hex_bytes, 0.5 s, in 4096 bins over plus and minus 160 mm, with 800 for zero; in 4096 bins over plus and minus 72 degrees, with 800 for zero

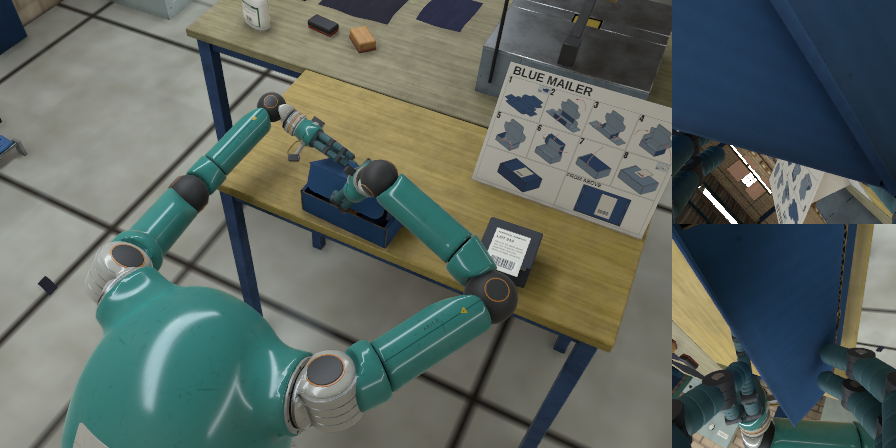R 18 1043 990, -23 74 63, -59 41 -69, 51, tips 0 -34 146, 12 35 147, -12 33 147. L 19 1077 1102, 80 29 -52, 14 76 63, 92, tips 0 56 146, 12 -54 147, -12 -53 147. Base. Camera 1976, -1 77 64, 100 1 0

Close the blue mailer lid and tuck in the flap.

8357BE8617B88038309C58008008008007E47FF800800800800800800800800800467800800800800800800800800800800800800
